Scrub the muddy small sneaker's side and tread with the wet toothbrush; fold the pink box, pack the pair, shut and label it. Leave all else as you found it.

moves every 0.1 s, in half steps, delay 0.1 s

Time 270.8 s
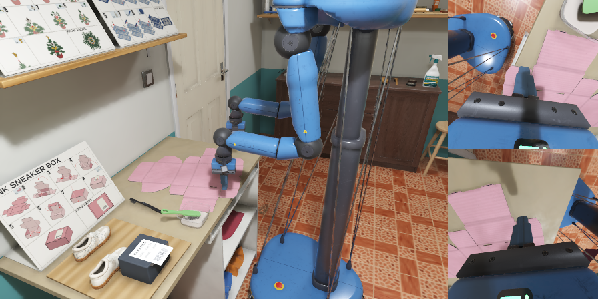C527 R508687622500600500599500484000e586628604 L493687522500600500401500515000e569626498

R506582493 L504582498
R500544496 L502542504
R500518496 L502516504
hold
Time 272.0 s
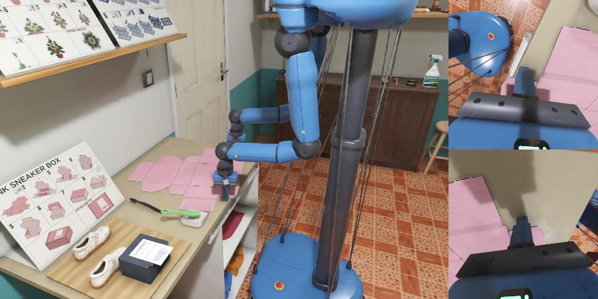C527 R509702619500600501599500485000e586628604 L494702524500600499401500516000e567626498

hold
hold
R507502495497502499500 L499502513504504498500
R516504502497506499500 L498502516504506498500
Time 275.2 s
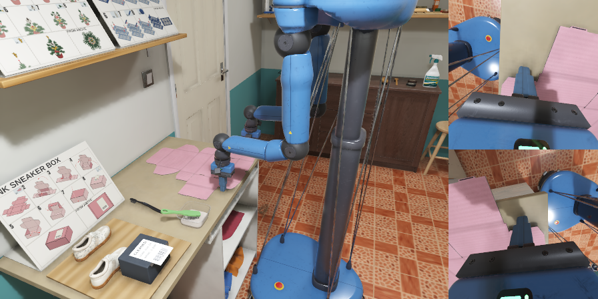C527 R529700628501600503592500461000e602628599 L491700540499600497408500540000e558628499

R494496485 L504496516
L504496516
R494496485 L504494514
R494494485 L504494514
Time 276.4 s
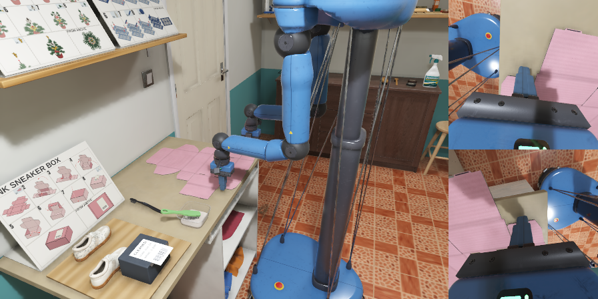C527 R529699628500600500592500461000e602628599 L491699540500600500408500540000e558628499

R502522504 L498520496
R498514496 L502514506
R497502493 L504504509
R495502489 L504502509
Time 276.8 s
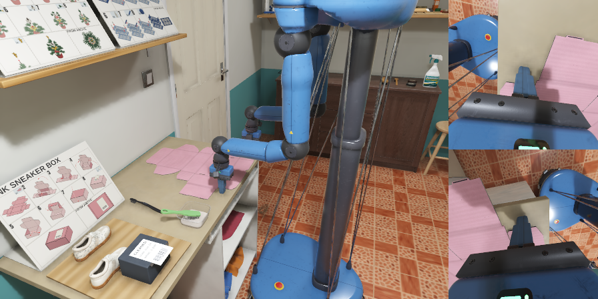C527 R529702629500600500592500461000e602628599 L490702539500600500408500540000e558628499

R495502487 L505502511
R495502487 L505502511
R496502491 L503502507
R495502489
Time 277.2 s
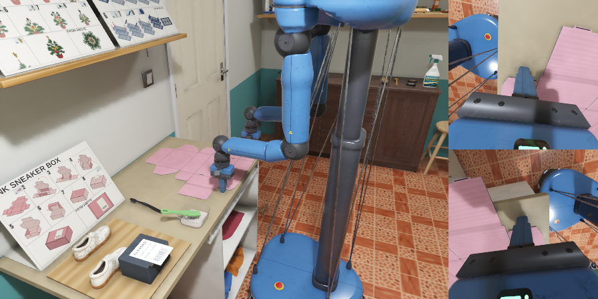C527 R529702628500600501592500461000e602628599 L491702540500600499408500540000e558628499

hold
L504502509
hold
hold
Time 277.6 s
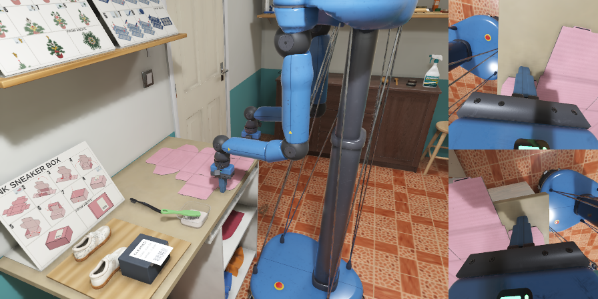C527 R529702628500600502592500461000e602628599 L491702540499600498408500540000e557628499

R495502487 L505502513
R493502483 L506500515
R492500482 L507500517
L507498517
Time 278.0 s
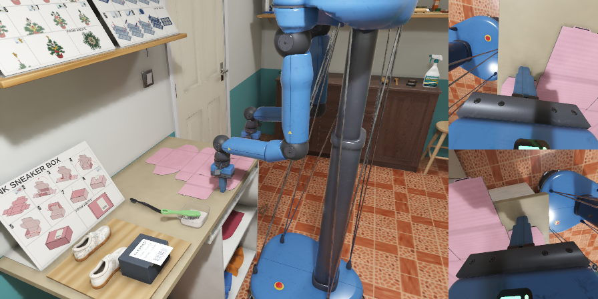C527 R529702628501600503592500461000e602628599 L491702540499600497408500540000e557628499

R493498483
L505496517
R493496483
L505496517
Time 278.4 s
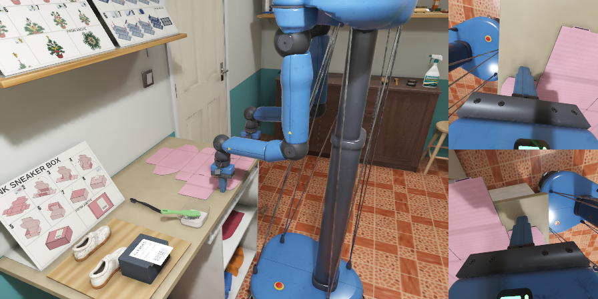C527 R529702628501600503592500461000e602628599 L491702540499600497408500540000e557628499

R491496484 L505494517
hold
R491496484 L505496517
R493496483 L505496517
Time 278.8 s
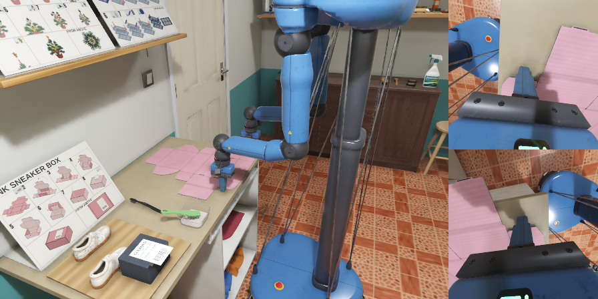C527 R529701628501600503592500461000e602628599 L491701540499600497408500540000e557628499

L505496517
R493498483 L505496517
hold
R493498483 L505496517
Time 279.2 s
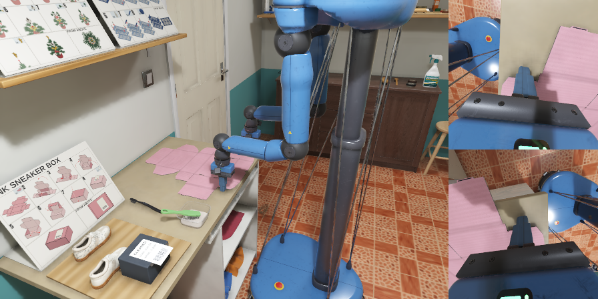C527 R529700628501600503592500461000e602628599 L491700540499600497408500540000e557628499

R491498484
R491498484 L507498517
R491496484 L507498517
L505496517
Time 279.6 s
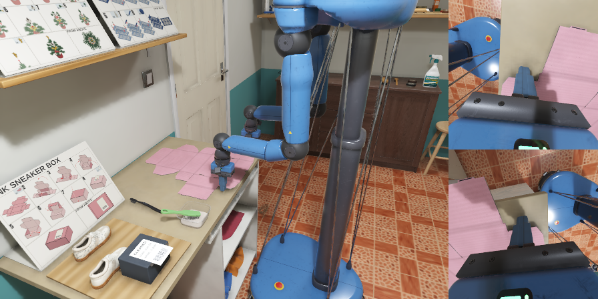C527 R529700628501600503592500461000e602628599 L491700540499600497408500540000e558628499

R493498483
R493498483 L505498517
R495498489 L502498510
L501496502
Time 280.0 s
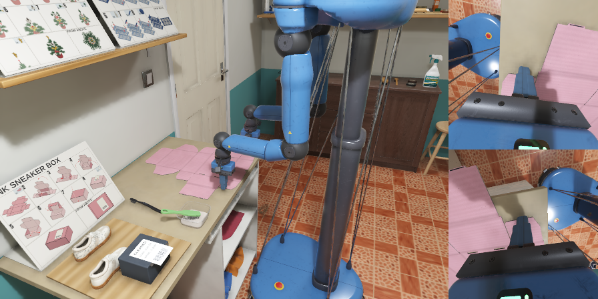C527 R528699626500600501592500461000e602628599 L492699543500600499408500540000e557628499

hold
R502498499
hold
hold
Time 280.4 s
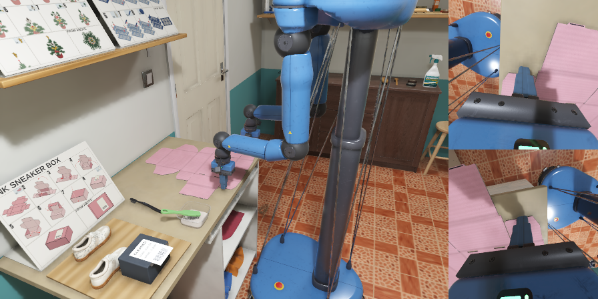C527 R528699625500600500592500461000e602628599 L492699543500600500408500540000e558628499

hold
hold
R498500501
hold
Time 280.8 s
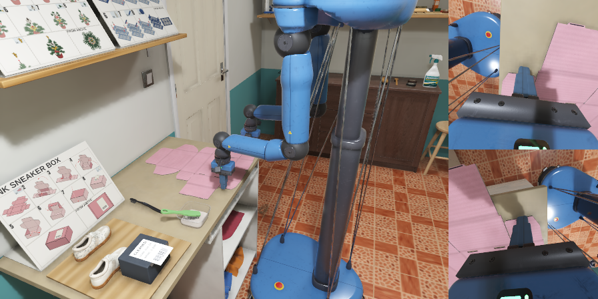C527 R528699625500600500592500461000e602628599 L492699543500600500408500540000e558628499

hold
hold
R508502518 L492502482
R514506533 L486506467
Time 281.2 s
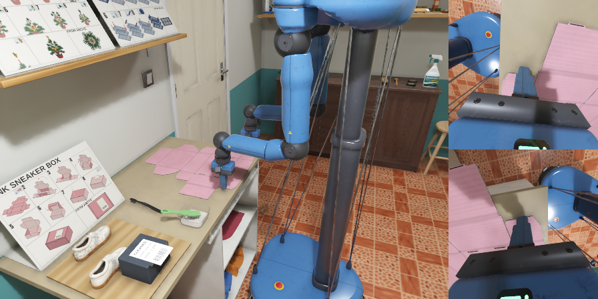C527 R528699626500600500592500461000e602628599 L492699542500600500408500540000e558628499

R509514522 L491514478
R502520504 L498520496
R498514494 L502514506
R497504493 L503504507
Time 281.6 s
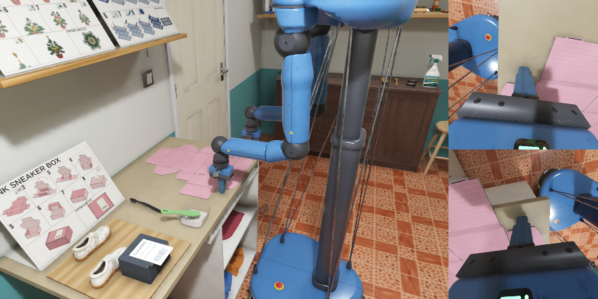C527 R529702630500600500592500461000e602628599 L490702538500600500408500540000e558628499

R495504489 L504502509
R495504487 L505502511
R495504487 L505502511
R495504487 L501502508
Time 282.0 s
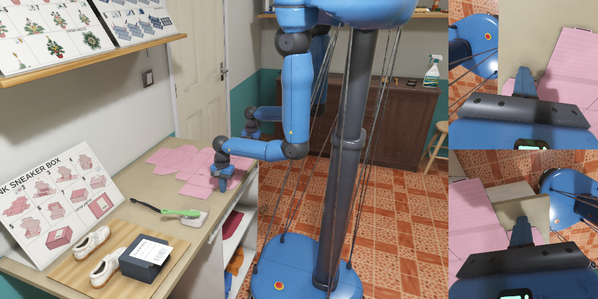C527 R529702628500600500592500461000e602628599 L491702540500600500408500540000e558628499

L503502507
hold
hold
R494502485 L505502511
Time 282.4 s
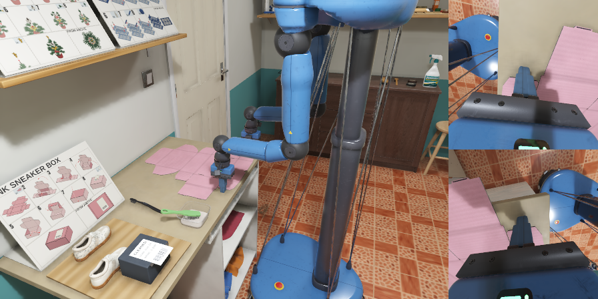C527 R529702628500600502592500461000e602628600 L491702540499600499408500540000e557628499

R493502483 L505500513
hold
hold
hold
